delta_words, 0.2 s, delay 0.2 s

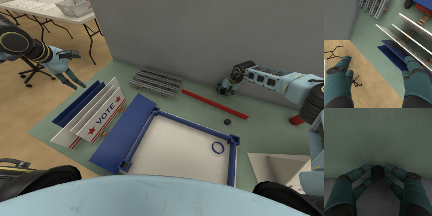R 407 532 488, 12 96 27, -92 0 39, 30, tips 19 -23 131, 19 23 131, -19 23 131, -19 -23 131. L -367 297 387, -5 86 52, 19 52 -84, 112, tips 19 66 131, 19 -66 131, -19 -66 131, -19 66 131. Base. Camera 556, 0 83 56, 100 0 0

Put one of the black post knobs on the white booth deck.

R right 1 down 4 away 1 tipaway 0 close 4t500504500i500496500m500496500r500504500 L right 0 tipaway 0m500500500 B500500500
